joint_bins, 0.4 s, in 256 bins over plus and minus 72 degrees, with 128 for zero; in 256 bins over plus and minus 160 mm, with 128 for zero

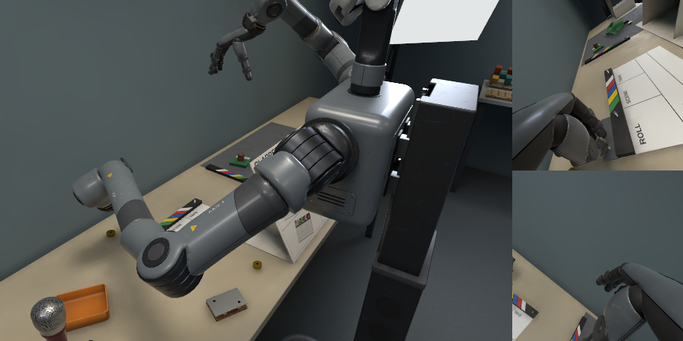R joints 78 71 -32 116 -100 103 -123, 458 -124 433, 0 0 -100, 100 0 0, 96, tips 17 -13 122, 29 106 123, 6 107 125, -18 107 121. L joints 30 50 -32 94 87 -68 -46, 567 193 44, -5 -5 -100, -28 96 -3, 2, tips 16 -37 124, 24 -56 125, 6 -54 124, -14 -43 56. Torso joints 682. Base. Camera -115 779 711, 41 -77 -49, -87 -49 4

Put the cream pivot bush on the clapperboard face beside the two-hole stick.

128 128 128 128 128 128 128 255 128 128 128 128 128 128 128 128 128 128 128 128 128 128 128 128 128 128 128 0 128 128 128 128 128 128 128 128 128 128 128 128 128 128 128 128
